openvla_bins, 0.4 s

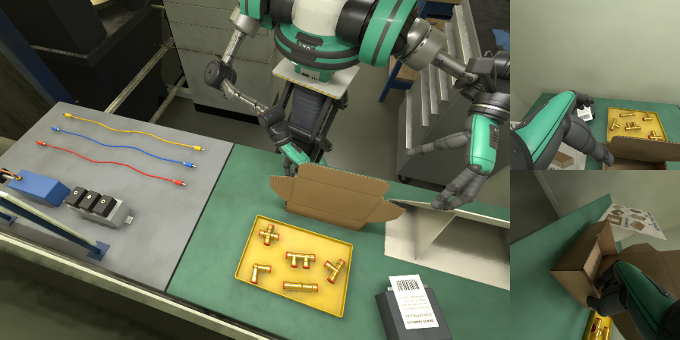R 124 38 828, -15 89 43, 95 25 -19, 0, tips 15 34 124, 16 56 126, 7 43 74, -10 40 66, -21 39 59. L 335 13 506, -52 50 69, -12 -85 52, 96, tips 15 12 123, 21 -106 124, 4 -106 125, -13 -107 122, -28 -104 102. Base. Camera 783, -3 -55 -84

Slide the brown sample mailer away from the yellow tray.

74 109 142 128 127 127 0 128 132 126 129 122 125 128 128 124 128 128 124 128 128 125 128 128 128 128 128 128 255 128 128 128 128 128 128 128 128 128 128 128 128 128 128 128 128 128 128
